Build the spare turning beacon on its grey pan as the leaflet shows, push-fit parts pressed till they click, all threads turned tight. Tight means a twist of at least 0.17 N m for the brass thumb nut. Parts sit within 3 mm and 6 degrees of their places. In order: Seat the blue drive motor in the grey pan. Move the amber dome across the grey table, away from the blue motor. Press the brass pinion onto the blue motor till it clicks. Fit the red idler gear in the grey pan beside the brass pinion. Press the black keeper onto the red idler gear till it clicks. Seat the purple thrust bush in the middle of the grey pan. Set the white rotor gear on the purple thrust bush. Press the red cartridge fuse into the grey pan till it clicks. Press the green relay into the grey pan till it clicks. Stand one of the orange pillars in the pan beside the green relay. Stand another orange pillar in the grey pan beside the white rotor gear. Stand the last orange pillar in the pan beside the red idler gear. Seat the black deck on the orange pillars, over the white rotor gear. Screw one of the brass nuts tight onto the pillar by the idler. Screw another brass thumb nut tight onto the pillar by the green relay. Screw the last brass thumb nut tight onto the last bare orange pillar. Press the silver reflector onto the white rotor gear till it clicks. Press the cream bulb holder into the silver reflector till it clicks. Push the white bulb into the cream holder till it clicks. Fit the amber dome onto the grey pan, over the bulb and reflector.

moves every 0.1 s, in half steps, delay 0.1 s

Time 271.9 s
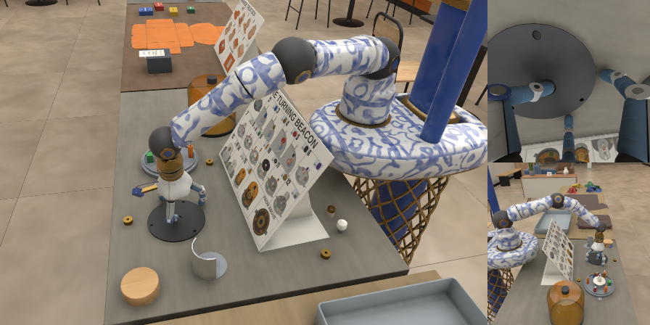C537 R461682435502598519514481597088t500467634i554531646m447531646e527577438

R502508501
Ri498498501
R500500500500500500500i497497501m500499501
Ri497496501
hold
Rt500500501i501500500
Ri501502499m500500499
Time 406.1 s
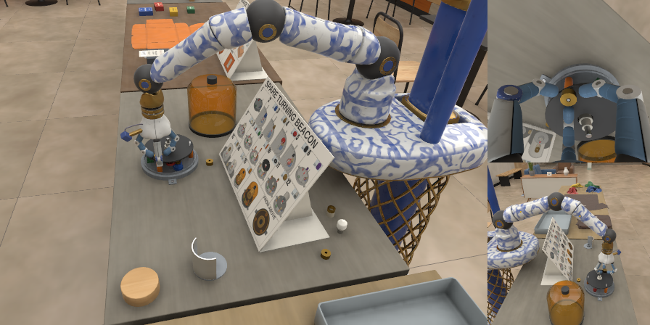C537 R442668475500600500467500594035t500474633i522513633m478513633e514567472

R502498501499390502500
R499500504498388499500
R499502502498388499500m500502500
R501500498498390499500m500501500
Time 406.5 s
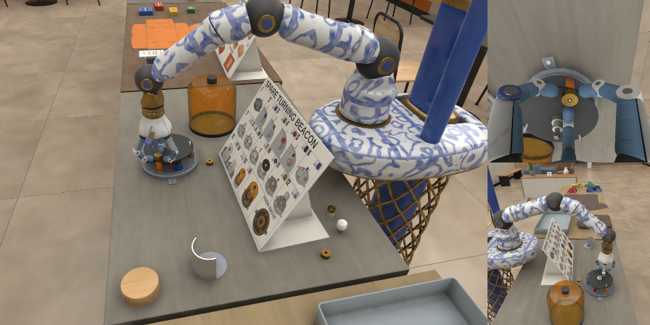C537 R442668475500600500408500539034t500474633i522513633m478512633e513566477

R501498498500390500500
R500498500500390500500
R500498500499390502500
R502498501497390501500
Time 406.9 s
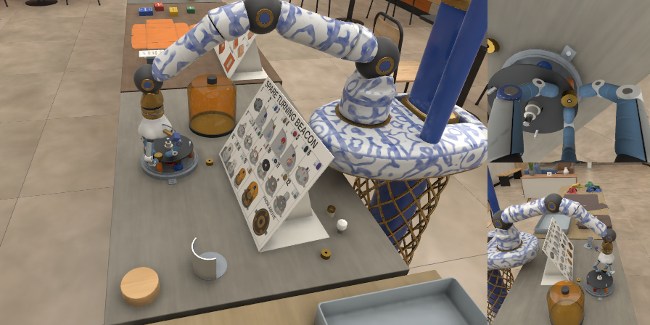C537 R442668475500600501409500459034t500474633i522513633m478513633e513566482

R502500501498390499500
R500500500500390500500
R500500500500390500500
R499500504499390502500
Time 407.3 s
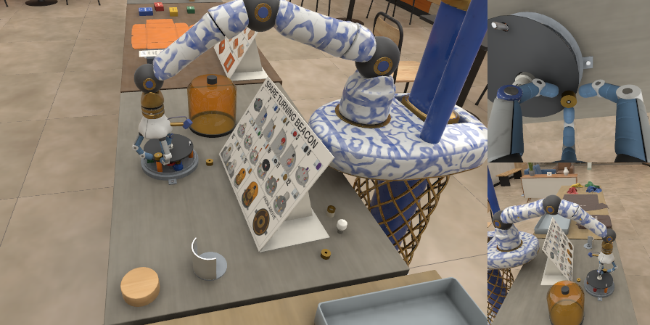C537 R443668474500600500468500405034t500475632i522513633m478513633e512566488

R499500502497388501500
R501498498500388500500
R500498500500390500500
R500500500497390501500
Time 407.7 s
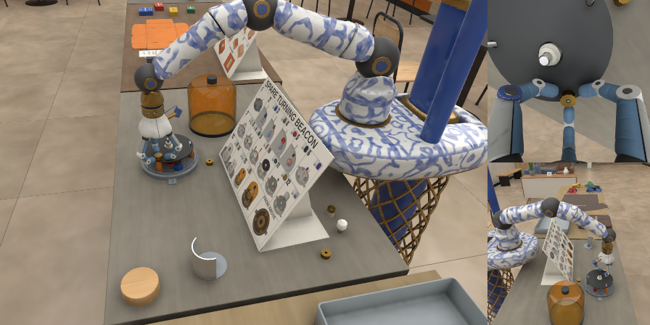C537 R442668475500600500548500412034t500474633i522513633m478513633e512567493

R500498500497390501500
R500498500499390502500
R501500498499390502500
R500500500500398500500
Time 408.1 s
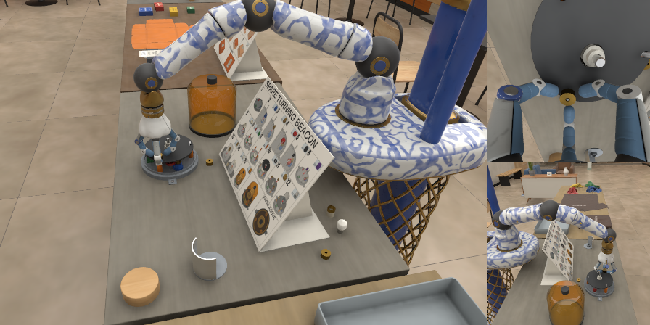C537 R442668475500600500597500476034t500474633i522513633m478513633e511569498

R500498500500436500500
hold
Ri501500500
R499500502500500500500
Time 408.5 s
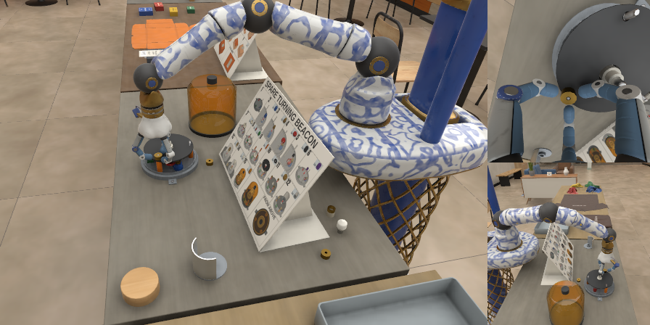C537 R442668474500600500597500525034t500474633i521513632m478513633e511571500

Ri502500500
hold
R502502501t500503500i499499501m502498500
Rt500505500i496498501m504497500
Rt500505500m504497500
Rt500504500i495498500m505497500
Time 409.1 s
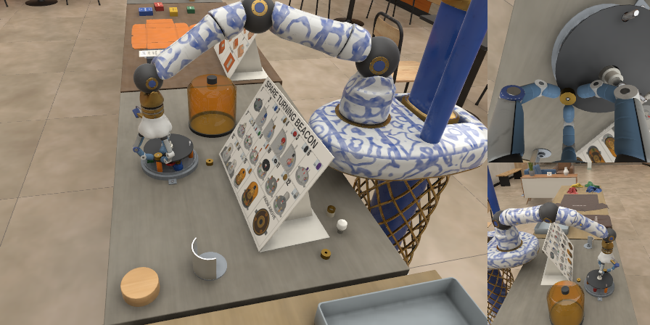C537 R443668475500600501597500525028t500478633i519511633m481511633e511571500

R500498500499502502500t500503500i495497500m505497500
Rt500498500i495497500m505497500
R500498500500502500500i498498500m505497500
Rt500502499i497498498m502499498
